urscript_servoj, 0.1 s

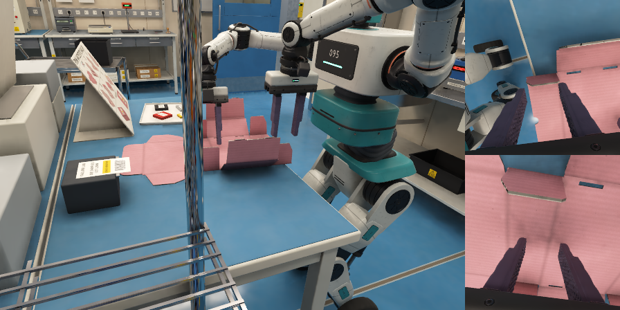R joints 96 24 -100 79 -72 66 -35, 535 -26 33, 2 35 -94, -100 7 0, 50. L joints 138 31 -127 121 -55 63 -25, 353 118 107, -1 -5 -100, 100 -7 0, 50. Torso joints 307. Base. Camera 746 837 431, -28 -85 -45, -95 30 3
servoj([1.6764, 0.4124, -1.7524, 1.3829, -1.2484, 1.1563, -0.6025]) # right
rq_move(155) # right
servoj([2.4162, 0.5370, -2.2122, 2.1158, -0.9598, 1.1015, -0.4378]) # left
rq_move(155) # left
set_torso([0.307])
set_base([0.000, 0.000, 0.0000])

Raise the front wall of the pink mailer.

servoj([1.6760, 0.4121, -1.7526, 1.3828, -1.2500, 1.1554, -0.6016]) # right
servoj([2.4130, 0.5389, -2.2138, 2.1207, -0.9676, 1.0929, -0.4374]) # left
set_base([0.000, 0.000, 0.0001])
